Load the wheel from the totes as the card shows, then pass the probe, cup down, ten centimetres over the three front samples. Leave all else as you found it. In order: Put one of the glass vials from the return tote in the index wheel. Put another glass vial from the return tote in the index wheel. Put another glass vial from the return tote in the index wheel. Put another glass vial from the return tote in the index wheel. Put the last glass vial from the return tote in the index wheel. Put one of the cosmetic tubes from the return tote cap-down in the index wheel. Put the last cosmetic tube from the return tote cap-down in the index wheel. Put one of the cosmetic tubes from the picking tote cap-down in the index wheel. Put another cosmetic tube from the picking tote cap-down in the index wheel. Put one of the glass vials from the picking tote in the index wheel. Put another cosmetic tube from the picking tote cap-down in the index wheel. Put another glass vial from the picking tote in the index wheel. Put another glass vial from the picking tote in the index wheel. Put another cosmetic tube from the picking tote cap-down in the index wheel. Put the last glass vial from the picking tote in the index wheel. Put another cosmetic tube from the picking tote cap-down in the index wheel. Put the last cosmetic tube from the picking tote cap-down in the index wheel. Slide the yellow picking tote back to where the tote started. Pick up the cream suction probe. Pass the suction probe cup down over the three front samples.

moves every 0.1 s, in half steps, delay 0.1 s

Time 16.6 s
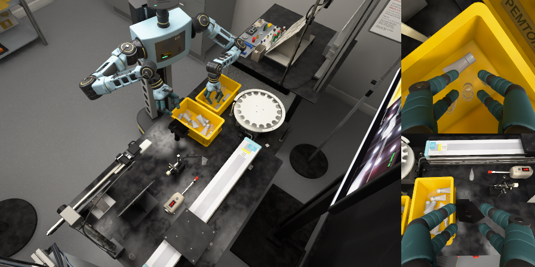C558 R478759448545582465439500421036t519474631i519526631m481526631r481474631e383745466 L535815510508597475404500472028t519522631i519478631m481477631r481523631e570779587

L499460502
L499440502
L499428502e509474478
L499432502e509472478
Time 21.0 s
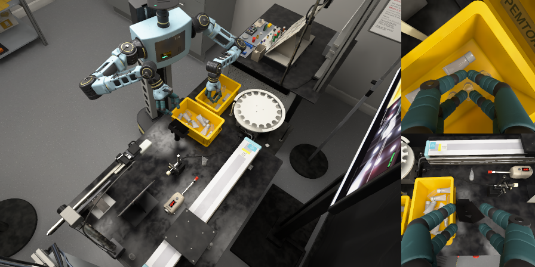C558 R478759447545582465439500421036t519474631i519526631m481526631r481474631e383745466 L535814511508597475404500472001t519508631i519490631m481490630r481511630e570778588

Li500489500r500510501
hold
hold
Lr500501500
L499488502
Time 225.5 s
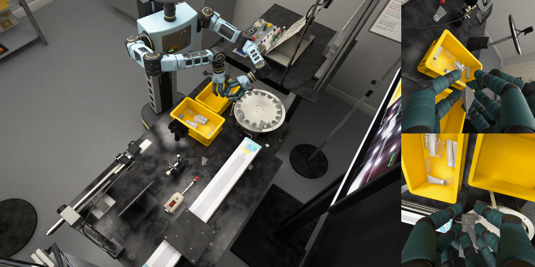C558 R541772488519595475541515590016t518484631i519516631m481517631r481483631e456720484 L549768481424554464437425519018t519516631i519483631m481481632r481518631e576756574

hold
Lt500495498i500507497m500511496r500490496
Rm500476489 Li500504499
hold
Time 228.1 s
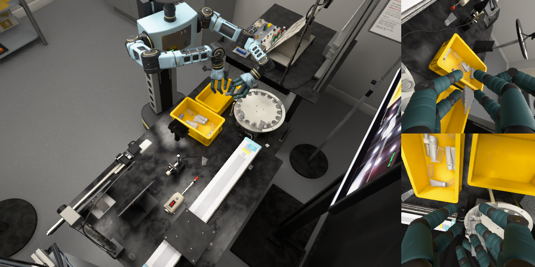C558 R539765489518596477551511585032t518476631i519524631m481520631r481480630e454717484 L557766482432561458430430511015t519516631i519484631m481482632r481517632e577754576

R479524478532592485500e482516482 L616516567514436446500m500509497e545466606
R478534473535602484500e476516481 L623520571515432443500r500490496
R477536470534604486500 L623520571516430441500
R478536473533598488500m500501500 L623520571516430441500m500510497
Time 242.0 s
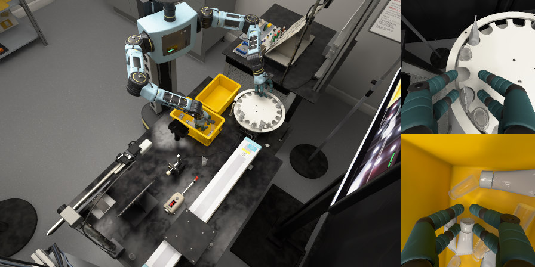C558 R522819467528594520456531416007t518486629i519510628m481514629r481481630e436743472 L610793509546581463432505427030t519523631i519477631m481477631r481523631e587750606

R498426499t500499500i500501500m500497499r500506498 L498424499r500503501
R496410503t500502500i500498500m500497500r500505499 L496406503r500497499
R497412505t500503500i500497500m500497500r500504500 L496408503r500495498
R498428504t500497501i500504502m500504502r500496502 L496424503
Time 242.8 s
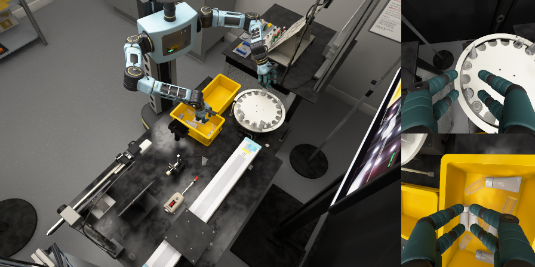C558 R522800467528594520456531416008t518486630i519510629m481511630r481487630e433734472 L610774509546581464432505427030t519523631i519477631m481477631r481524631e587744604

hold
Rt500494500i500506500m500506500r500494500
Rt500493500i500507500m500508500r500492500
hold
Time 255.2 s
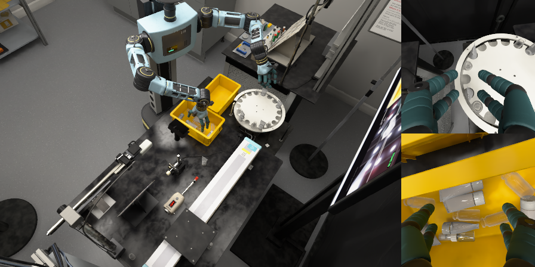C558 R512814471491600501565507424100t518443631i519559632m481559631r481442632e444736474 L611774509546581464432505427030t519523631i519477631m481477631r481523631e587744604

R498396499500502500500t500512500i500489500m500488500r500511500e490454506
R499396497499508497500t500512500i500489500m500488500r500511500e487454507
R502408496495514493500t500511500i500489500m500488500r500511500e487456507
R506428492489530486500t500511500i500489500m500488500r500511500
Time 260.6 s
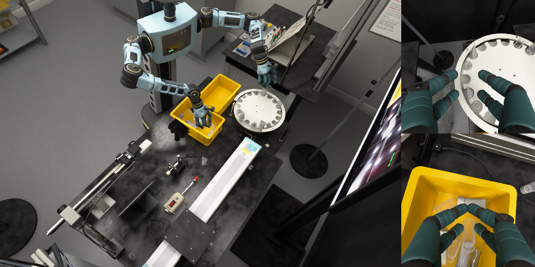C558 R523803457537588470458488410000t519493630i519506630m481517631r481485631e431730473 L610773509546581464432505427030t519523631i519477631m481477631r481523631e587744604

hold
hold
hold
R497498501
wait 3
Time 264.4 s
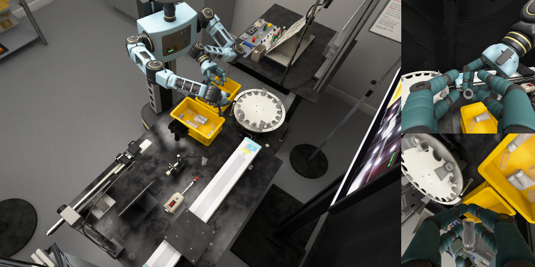C558 R542766468533581549408539498000t519493630i519506630m481517631r481485631e458731481 L536749484554521419419488443027t519521631i519478631m481478631r481522631e564771566

L499498502
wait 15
L504514493497500501500e496520507
L508526484495502502500e490540515
L512536477e483548516
L512532477e481548515
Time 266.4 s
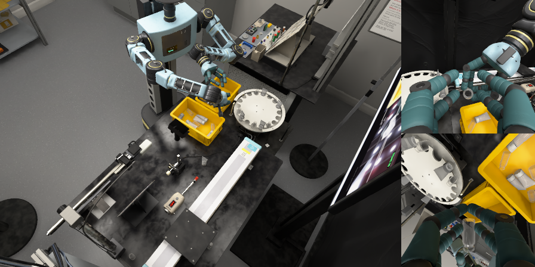C558 R542766468533581549408539498000t519493630i519506630m481517631r481485631e458731481 L537751482554521419419487443027t519521631i519478631m481478631r481522631e563774567

L508522484e484532510
hold
hold
Lt500496501i500506500m500504501r500494500
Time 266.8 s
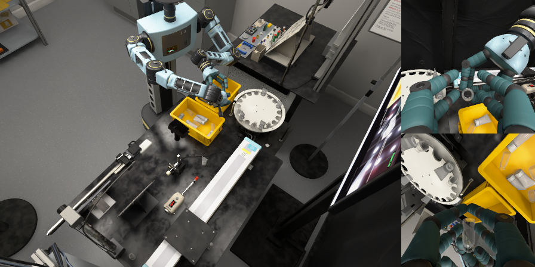C558 R542766468533581549408539498000t519493630i519506630m481517631r481485631e458731481 L539755479554520418419486444027t519521631i519478631m481478631r481522631e560780568

hold
Lt500496500m500505500
Lt500494500i500506500m500506500r500494500
Lt500494500i500506500m500506500r500494500
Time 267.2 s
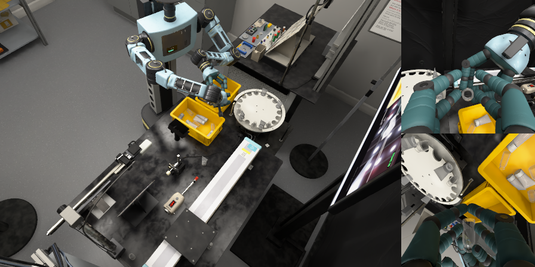C558 R542766468533581549408539498000t519493630i519506630m481517631r481485631e458731481 L539756479554520418419486444018t519518631i519483631m481482631r481517631e560780569

Lt500495500i500506500m500506500r500494500
Lt500494500i500506500m500500499r500500499
Lt500494500i500506500m500500499r500500499
Lt500495500i500506500
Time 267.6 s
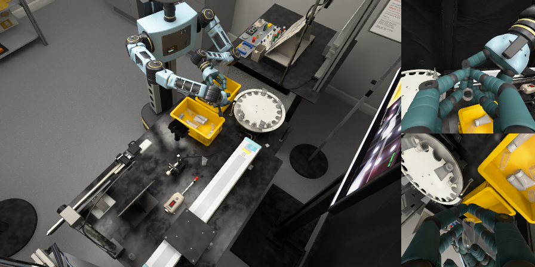C558 R542766468533581549408539498000t519493630i519506630m481517631r481485631e458731481 L539756479554520418419486444006t519511631i519489631m481484632r481515632e560780569

Lt500498499i500501499m500503499r500497499
Lt500497498i500505497m500508497r500492497
Lt500495497i500509495m500512496r500488496
hold
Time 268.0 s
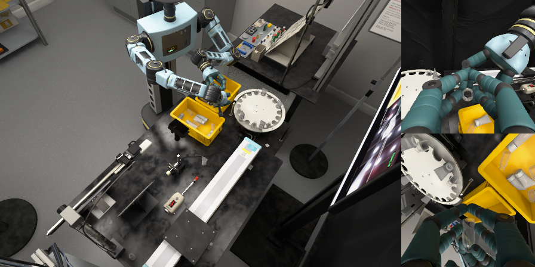C558 R542766468533581549408539498000t519493630i519506630m481517631r481485631e458731481 L539756479554520418419486444000t519507631i519493631m481484631r481514631e560780569

Lt500499499i500503498m500506498r500494498
Li500503499
hold
Li500503499
Lt500498500
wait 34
Ri500498499
Rt500497500i500503500m500498499r500501499
Rt500490501i500511501m500502500r500496500
Rt500486501i500515501m500505500r500493501
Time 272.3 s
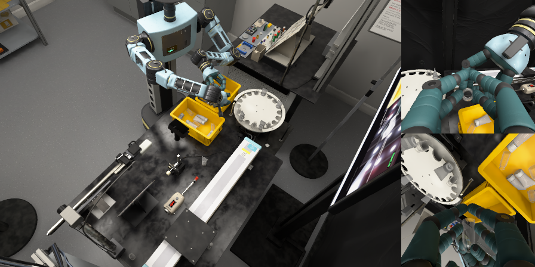C558 R542766468533581549408539498000t519491630i519507630m481517631r481484631e458731481 L539756479554520418419486444000t519507631i519494630m481485631r481514631e560780569

Rt500488501i500514501m500505500r500493501
Rt500493500
Rr500498500
hold
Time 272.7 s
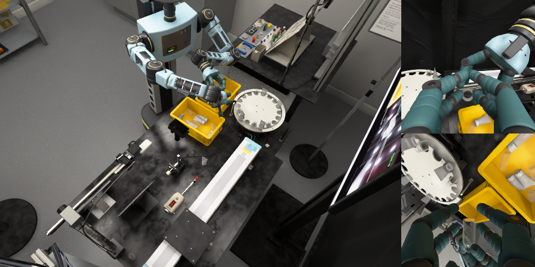C558 R542766468533581549408539498028t519478631i519522632m481522631r481477631e458731481 L539756479554520418419486444000t519507631i519494630m481485631r481514631e560780569

R497496501 L500496504
R489480490498498499500 L501486516502500501500e495510502
R480466481495492497500 L510476530504500502500e488520505
R475466478488482492500 L537480537511498505500e487532516
R473480482481466488500t500493500i500507500m500507500r500493500 L573492537520498510500e504526529
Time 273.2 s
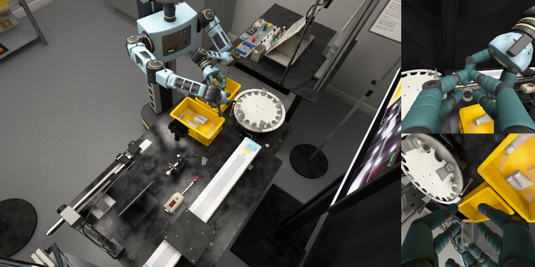C558 R540763466533581548408540495029t519477631i519523632m481523631r481478631e458729482 L540753482553522418419487443000t519507631i519494630m481485631r481514631e559783570

R473510491469446482500t500481500i500518500m500519500r500481500 L614506540529496514500e529512541
R476532499460428478500t500471500i500529500m500530500r500470500 L643514541534496517500e546496550
R475548505457416474500t500465500i500537500m500537500r500463500 L659518544538496519500e553484551
R475548505459416475500t500476500i500529499m500529499r500471499 L663518546539496520500e551474546
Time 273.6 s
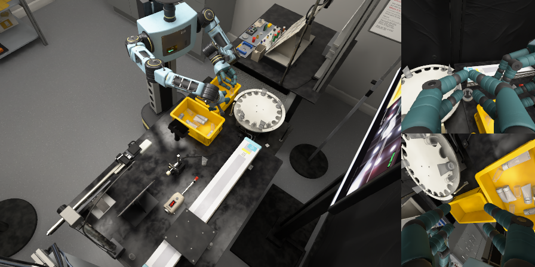C558 R536764464528586543418545464060t519461632i519537632m481537632r481463632e456729481 L556754487552537423420489441000t519507631i519494630m481485631r481514631e563784575

R479540505467430481500t500485499 L663516546539496520500
R485530504473446487500 L663516546540496518500
R487524504480454490500 L663518546540496518500
R485526504479452492500t500499500 L661518545540494518500
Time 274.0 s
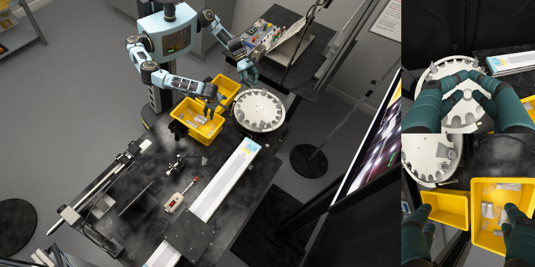C558 R532772464522591535449541425112t519435631i519565632m481565631r481435631e452730478 L585759495547560436422495437000t519507631i519494630m481485631r481514631e571780583

R482534504476438490500 L649516541536494518500
R479540503472426488500e489506495 L628518535530496515500e527444500
R480538504474430489500 L592532526522498509500
R482530504479442492500 L556550517515498505500
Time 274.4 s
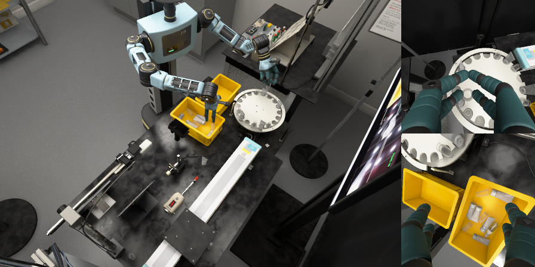C558 R530778464516595528482531407112t519434631i519566631m481566631r481434631e449731477 L612762502540578452424500435000t519507631i519494630m481485631r481514631e577771584

R485524504482452495500 L524574510
R485526504484450496500 L507588504
R483536503481436497500 L499588502
R478544504477418497500 L497574501
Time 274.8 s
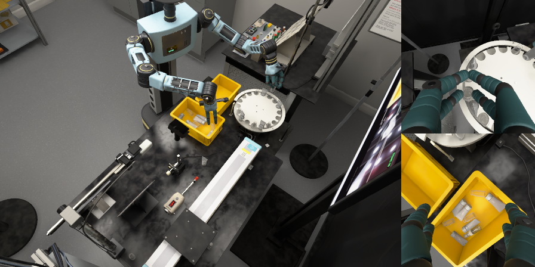C558 R527783464512597521516519403112t519434631i519566631m481566631r481434631e447732476 L619774505538582458424502435000t519507631i519494630m481485631r481514631e577773587

R475550505476406499500e499510497 L497546501
R475550505475404501500
R479542505481420502500
R483530503486440502500
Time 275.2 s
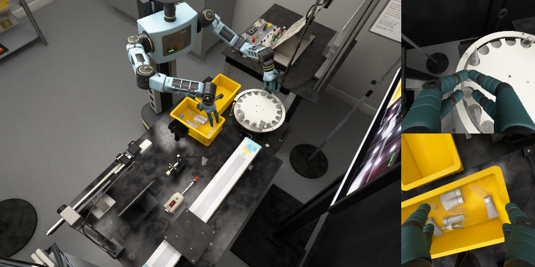C558 R524791465504599511563506423112t519434631i519566631m481566631r481434631e446734475 L619784505539582458424502435000t519507631i519494630m481485631r481514631e576778590

R490516502493466501500
hold
hold
hold
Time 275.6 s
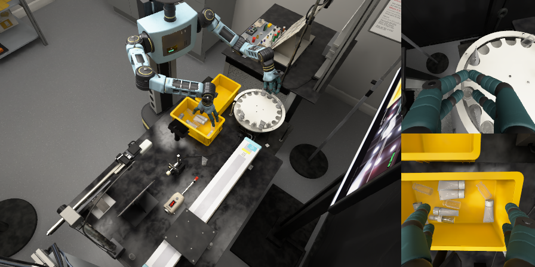C558 R522796465501600506582503442112t519434631i519566631m481566631r481434631e445735475 L619784505539582458424502434000t519507631i519494630m481485631r481514631e575778590

hold
R497498501
L497498501
L496498500
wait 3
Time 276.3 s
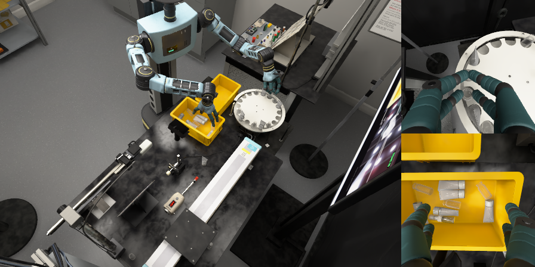C558 R522795465501600506582503442112t519434631i519566631m481566631r481434631e446735475 L619784505539582458424502434000t519507631i519494630m481485631r481514631e575778590

R497526501 L497506501
R497554501 L497516501
R497582501 L497526501
R497592501e509540500 L497530501
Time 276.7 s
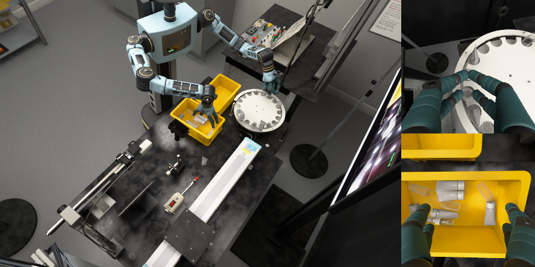C558 R522803465501600506582503442112t519434631i519566631m481566631r481434631e446739474 L619786504539582458424502434000t519507631i519494630m481485631r481514631e575779590

R497584501e513532502 L497530501
R497564501 L496528503
R499536502
R496516504 L498508504
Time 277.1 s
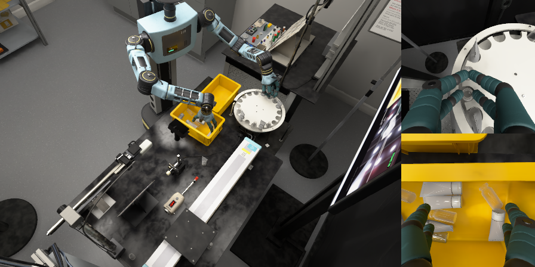C558 R522815465500600506582503442112t519434631i519566631m481566631r481434631e447742475 L619791504539582458424502435000t519507631i519494630m481485631r481514631e574780592

R487504509 L499500502t500502500i500499500m500503499r500497499
R475500514 Lt500508500i500491500m500499499r500502499
R470498521 Lt500512500i500487501m500496500r500506500
R468494520t500506500i500494500m500494500r500506500 Lt500511500i500488500m500495500r500506500
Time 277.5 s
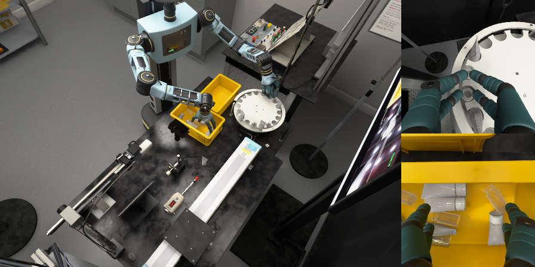C558 R519816467501600505582502442112t519434631i519566631m481566631r481434631e444743474 L619792505539582458424502435010t519514631i519488631m481483631r481516631e574781592

R477472515t500512500i500488500m500488500r500512500 Li500492500r500505500
R487448507t500511500m500488500r500512500 L497494501i500496500m500498500
R497422501500494500500t500511500i500490500m500489500r500511500 L497476501r500501500
R503412495497484496500t500511500i500490500m500489500r500511500 L496456503
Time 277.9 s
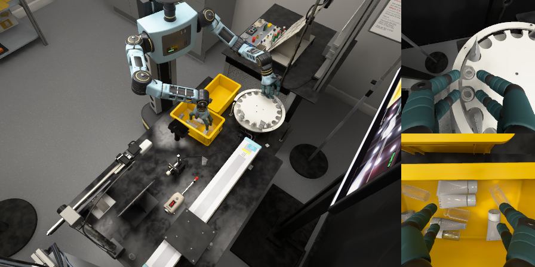C558 R516811468501600505582502442094t519445631i519555632m481555631r481445631e441741473 L619791504539582458424502435024t519520631i519480631m481480631r481520631e574781592

R510422485495468493500t500511500i500489500m500489500r500511500e498468504 L487436504497506501500
R514442476493450487500t500511500i500490500m500489500r500511500e501478503 L471426504496512500500
R522462466490430484500t500511500i500490500m500489500r500511500e502492501 L445434506494526499500e511490510
R525476459488418480500t500511500i500490500m500489500r500511500e503504499 L421446510490538497500
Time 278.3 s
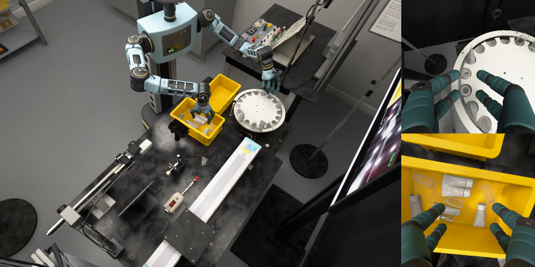C558 R518798465505600503592496461069t519459632i519544632m481543631r481457631e439736473 L616781505537581455422501438024t519520631i519480631m481480631r481521631e575778591

R522484460489424481500t500511500i500489500m500489500r500511500 L393462513487552495500
R517488471490440484500t500512500i500489500m500488500r500512500 L374470515484562496500
R508494484494464490500t500508500i500488500m500488500r500512500 L368476514484566496500
Rt500506500i500489500m500494500r500506500 L372478514486564497500
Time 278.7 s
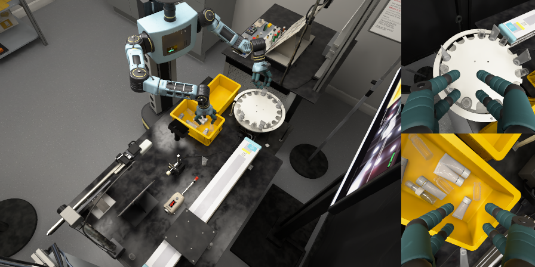C558 R522795459515599501599485503044t519472632i519532632m481531632r481470632e439736473 L598774506523576439407500464024t519520631i519480631m481480631r481521631e576781597

R501500498498496499500t500504499i500494499m500494499r500506499 L395482512487554498500
Rt500503499i500497499r500504499 L422486508489540499500
Rt500506498i500493498m500491498r500509498 L455494504496524500500
Rt500502499i500496499m500497499r500503499 L479498503497512501500
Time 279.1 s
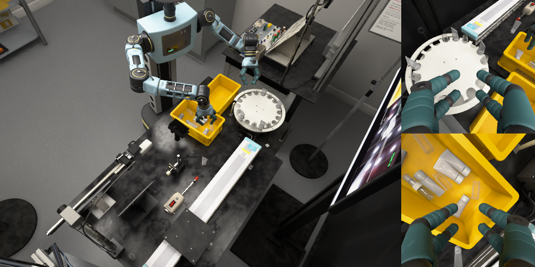C558 R523795458516599501598484508031t519477631i519524631m481524631r481477631e439737473 L580771508505571429400500493024t519520631i519480631m481480631r481521631e574785601

Rt500504499i500492498m500493498r500506498
Rt500497501i500502501m500502501r500497501
Rr500497501 L497498501
R498498504501502498500t500497501
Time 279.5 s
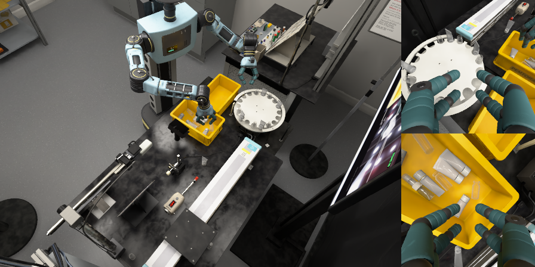C558 R523795458516599501598484507026t519478631i519521631m481520630r481479630e439737473 L579771508502570429400500497024t519520631i519480631m481480631r481521631e573785601

R500496504506514496500
R503496508513528491500
R507494513524548488500
R509492518531564482500
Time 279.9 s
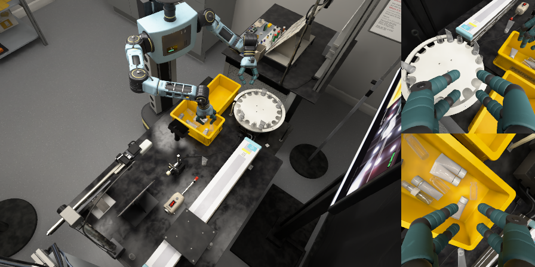C558 R523795459519598504598481497029t519478631i519523631m481522631r481478631e438737473 L579771508502570429400500497024t519520631i519480631m481480631r481521631e573785601

R511492519532566480500e476506495
R510498516529558483500e478508495
R505514512520540488500
R501534507513522493500
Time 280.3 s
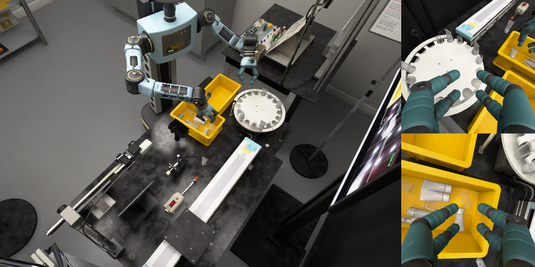C558 R526794462532594512587476457029t519478631i519523631m481522631r481478631e434739472 L579770508502570429400500497024t519520631i519480631m481480631r481521631e573786601

R498562504
R499584502
R499594502500502500500
R499588502e513534502
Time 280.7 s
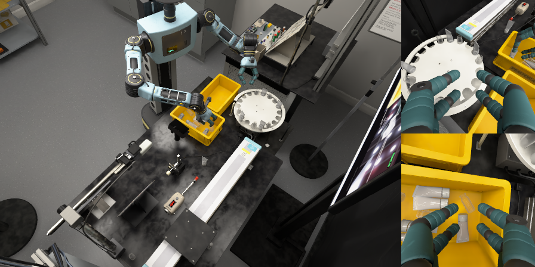C558 R526808462534593513584476451029t519478631i519523631m481522631r481478631e433746471 L579771508502570429400500497024t519520631i519480631m481480631r481521631e573786601

R499572502
R497554501t500505500i500495500m500495500r500504500
R496532503
R497514501i500495500m500495500r500504500
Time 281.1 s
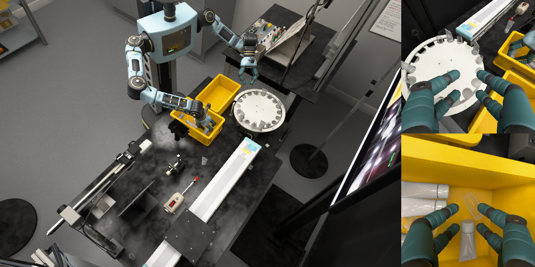C558 R526818462534593513583476450025t519480631i519521631m481520631r481479631e434749471 L579771508502570429400500497024t519520631i519480631m481480631r481521631e573785601

Rt500504500i500495500m500496500r500504501
Rt500501500i500499500m500499500r500499501
Rt500503499i500495498m500494498r500504499 L500500500
Rt500505498i500491496m500490496r500508497
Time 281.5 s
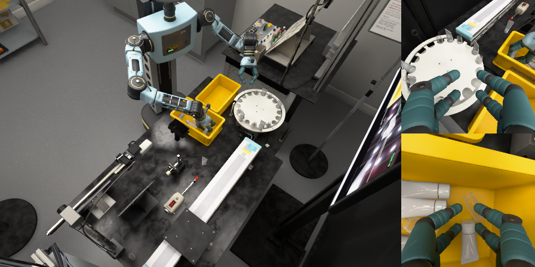C558 R526818462534593513583476450017t519484631i519517631m481518631r481482631e434750472 L578770508502570429400500497024t519520631i519480631m481480631r481521631e573785601

Rm500490496
hold
Ri500496499
hold
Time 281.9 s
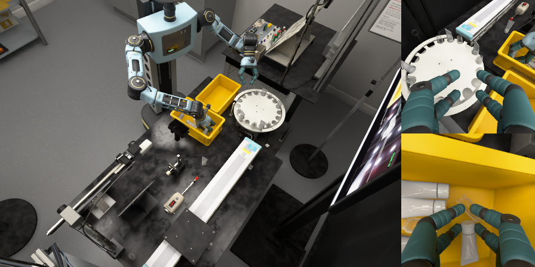C558 R526819462534593513583476450006t519488629i519510628m481516631r481483630e434750472 L579771508502570429400500497024t519520631i519480631m481480631r481521631e573785601

hold
R499482502
R499458502
R499428502
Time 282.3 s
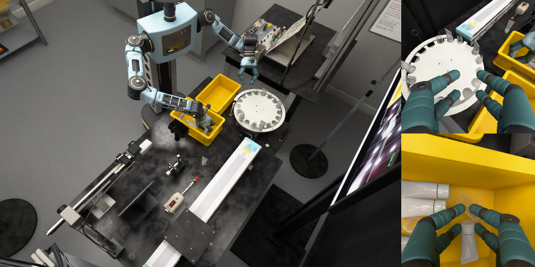C558 R526816462535593513583476450004t519488629i519509628m481516631r481483630e434749471 L579771508502570429400500497024t519520631i519480631m481480631r481521631e573785601

R496410503
R496414503e496462500
R499428502
R499456502
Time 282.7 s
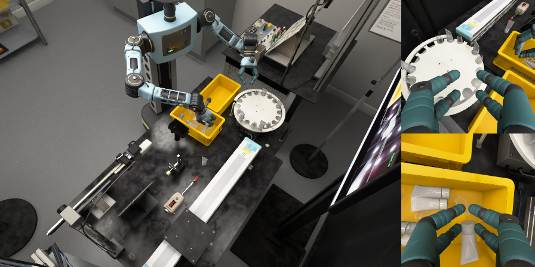C558 R526803462535593513583476450004t519489629i519508628m481516631r481483630e432744471 L579770508502570429400500497024t519520631i519480631m481480631r481521631e573785601

hold
R499494502
hold
hold
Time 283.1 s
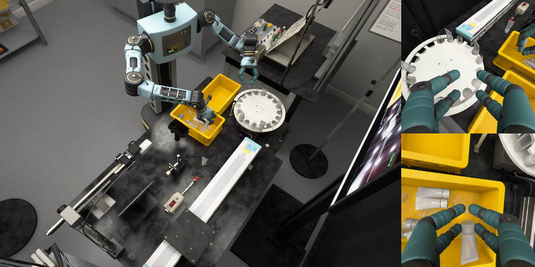C558 R526800462535593513583476450004t519489629i519508628m481516631r481483630e432742471 L579771508502570429400500497024t519520631i519480631m481480631r481521631e574786601

hold
hold
R499478506498496499500 L490496497505502503500
R502458514495492497500 L483490494512506508500
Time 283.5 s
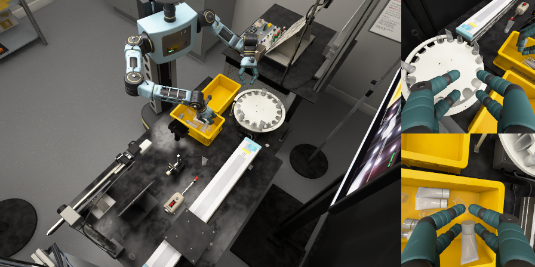C558 R526800462534593513583476450004t519489629i519508628m481516631r481483630e432742471 L579771508502571429400500497024t519520631i519480631m481480631r481521631e574786601

R504444536486482493500 L471482487518510513500
R509446558479472489500 L462478483523514516500
R516450584470458485500 L448472478530518520500e514438433
R518456598463452484500 L441468475537522525500t500504500i500495500m500495500r500504500e517418430
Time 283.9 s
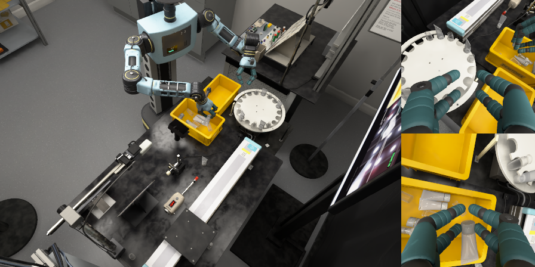C558 R528791469537592509587468463004t519489629i519508628m481516631r481483630e431738471 L573768505492578438400492503024t519520631i519480631m481480631r481521631e575782594

R516466589467456486500 L436464472542524528500e514404428
R511474571473464491500 L434464471543524531500i500496500m500496500e505402424
R511476566475468492500 L433462469543524531500e495400426
R513474572471464490500 L435464469541524530500e482410428
